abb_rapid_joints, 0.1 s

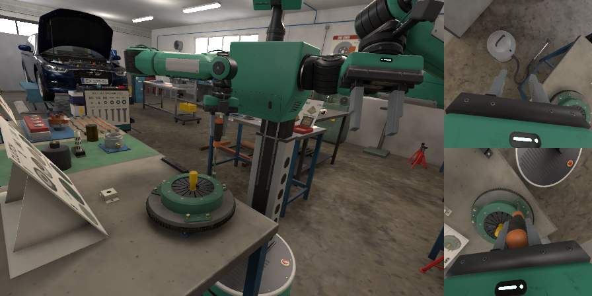R joints 87 17 -90 122 -93 91 -129, 385 17 248, 0 -1 -100, -82 58 -1, 29. L joints 65 81 -45 126 71 -97 -116, 502 456 384, 43 21 -88, 42 -91 0, 45. Torso joints 731. Base. Camera 948 489 445, -74 -59 -33, -64 76 9
T_ROB_R: MoveAbsJ [87.4,16.5,-90.0,122.0,-92.8,91.4,-129.2], vmax, fine, tool0;
T_ROB_R: g_MoveTo 29.1;
T_ROB_L: MoveAbsJ [64.8,81.2,-45.5,125.9,71.4,-96.6,-116.2], vmax, fine, tool0;
T_ROB_L: g_MoveTo 45.1;
Set_torso [731.1];
Set_base [0.0,0.0,0.0];

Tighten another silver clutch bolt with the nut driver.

T_ROB_R: MoveAbsJ [87.5,16.5,-90.1,121.9,-92.8,91.3,-140.2], vmax, fine, tool0;
T_ROB_R: g_MoveTo 0.3;
Set_base [-0.1,-0.2,0.0];
